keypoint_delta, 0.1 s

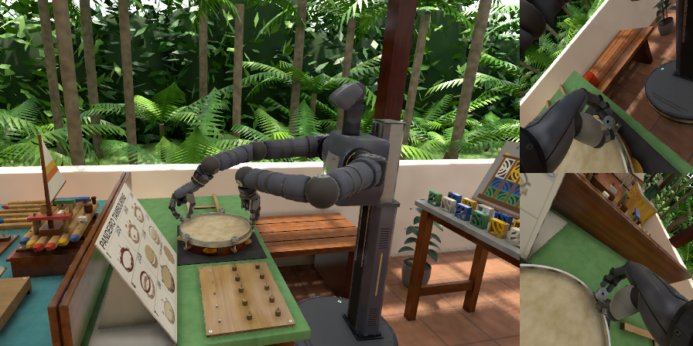R -276 511 1236, 0 100 0, -99 0 -10, 26, tips 16 26 124, 24 68 126, 6 66 125, -10 43 56, -22 42 51. L -4 512 1220, 1 100 -1, -15 0 -99, 26, tips 15 -26 125, 24 -67 125, 6 -67 125, -10 -43 56, -22 -42 51. Base. Camera 581, 1 26 97, 100 -4 0

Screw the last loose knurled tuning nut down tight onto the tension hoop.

R499500500502500522501501478t500497500i500503500m500504501r500497505l500499504 L501500500516500493479500506t500504500i500496500m500497500r500503505l501503504
